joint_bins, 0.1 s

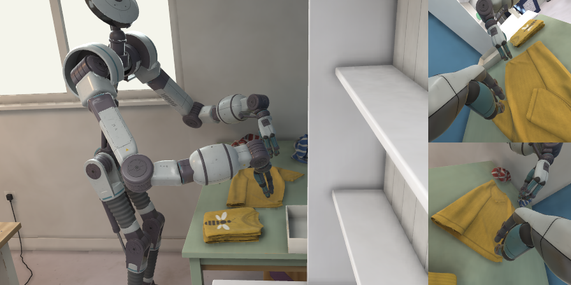R joints 48 32 -41 83 78 -71 -75, 707 -140 842, 21 3 -98, -10 100 1, 5, tips 20 45 153, 31 71 155, 6 71 155. L joints 36 29 -24 101 55 -71 -41, 687 144 902, 21 2 -98, -41 91 -7, 7, tips 20 -44 152, 31 -72 156, 5 -71 155. Torso joints 550. Base. Camera 970 -1756 1685, -27 90 -35, 96 26 -7

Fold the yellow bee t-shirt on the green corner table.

131 126 128 122 131 123 130 97 128 126 128 127 131 128 128 130 127 131 125 129 121 124 128 137 97 128 130 128 128 125 127 129 126 127 128 128 128 128
